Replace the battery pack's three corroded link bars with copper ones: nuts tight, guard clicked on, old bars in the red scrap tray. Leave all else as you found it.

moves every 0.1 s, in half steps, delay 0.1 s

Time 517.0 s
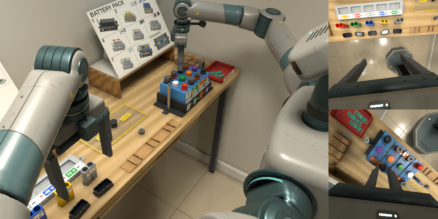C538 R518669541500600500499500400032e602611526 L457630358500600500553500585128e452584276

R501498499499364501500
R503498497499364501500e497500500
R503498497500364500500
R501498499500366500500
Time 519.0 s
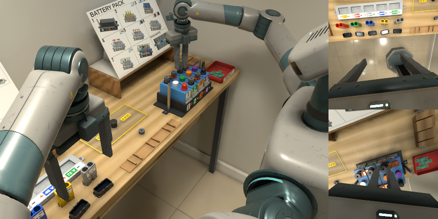C538 R518669541500600500592500539024e601612526 L457630358500600500553500585128e452584276

R501498499501636499500e496492499
R501498499501638499500
R501498499501636499500
R501498499501638499500
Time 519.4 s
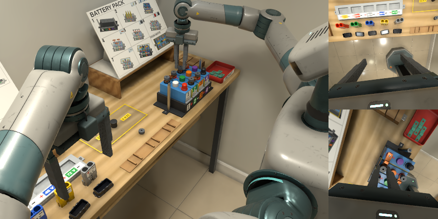C538 R518669541500600500592500461024e602612526 L457630358500600500553500585128e452584276

R500498497500636500500
R500498497500638500500
R500498497500636500500
R501498499500638500500e492496500
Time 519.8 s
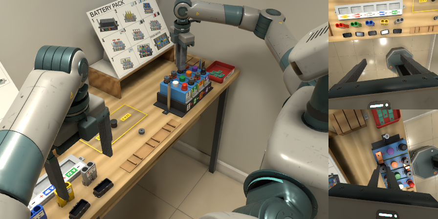C538 R518669541500600500537500407024e602612526 L457630358500600500553500585128e452584276

R501498499500636500500
R501498499500638500500
R501498499500638500500
R501498499500638500500e492496500
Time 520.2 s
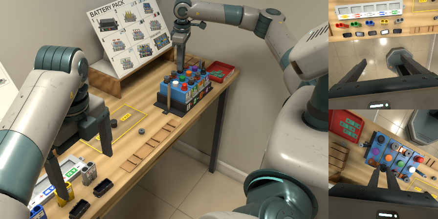C538 R518669541500600500460500408024e602611526 L457630358500600500553500585128e452584276

R501498499500636500500
R501498499500636500500
R501498499500636500500e496494499
R501498499500636500500
